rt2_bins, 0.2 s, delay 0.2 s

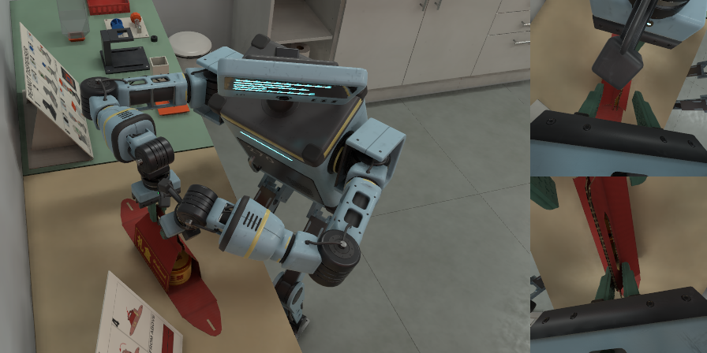R 455 -127 142, 0 0 -100, 95 -32 0, 14. L 491 -30 193, -17 -47 -87, -95 32 1, 50. Base. Camera 1146 598 1249, -62 -38 -69, -59 80 10

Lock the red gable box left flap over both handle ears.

0 128 128 125 128 128 128 242 139 161 119 127 128 128 148 128 128 128
